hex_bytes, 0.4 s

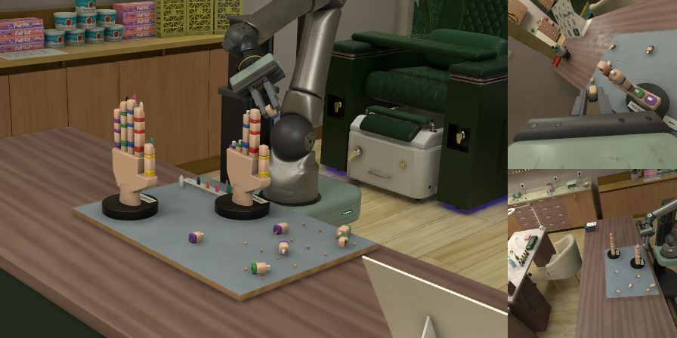R 48 425 1766, 31 52 -79, -81 58 7, 18. Base. Camera 670, 1 30 95, 100 -3 0

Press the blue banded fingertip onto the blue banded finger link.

8FB8287889227EF472FFB800800800
